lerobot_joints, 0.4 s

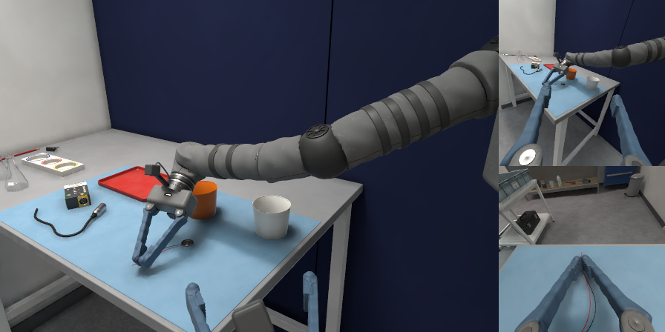R joints 64 -17 75 47 26 -117 111, 715 -93 28, 20 81 -56, 97 -24 0, 0. L joints 1 31 1 115 -94 78 -84, 455 137 167, 27 -96 -7, -96 -27 2, 124. Camera 399 485 464, 15 -92 -36, -99 -16 -1
{"right_j1.pos": 64.4, "right_j2.pos": -17.0, "right_j3.pos": 75.0, "right_j4.pos": 46.7, "right_j5.pos": 25.8, "right_j6.pos": -117.2, "right_j7.pos": 111.4, "right_grip.pos": 0, "left_j1.pos": 1.0, "left_j2.pos": 31.2, "left_j3.pos": 0.8, "left_j4.pos": 115.2, "left_j5.pos": -93.9, "left_j6.pos": 77.6, "left_j7.pos": -83.7, "left_grip.pos": 100}

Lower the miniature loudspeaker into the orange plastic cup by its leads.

{"right_j1.pos": 67.6, "right_j2.pos": -19.6, "right_j3.pos": 78.4, "right_j4.pos": 54.4, "right_j5.pos": 26.6, "right_j6.pos": -126.3, "right_j7.pos": 115.5, "right_grip.pos": 0, "left_j1.pos": 1.0, "left_j2.pos": 31.2, "left_j3.pos": 0.8, "left_j4.pos": 115.2, "left_j5.pos": -93.9, "left_j6.pos": 77.6, "left_j7.pos": -83.7, "left_grip.pos": 100}
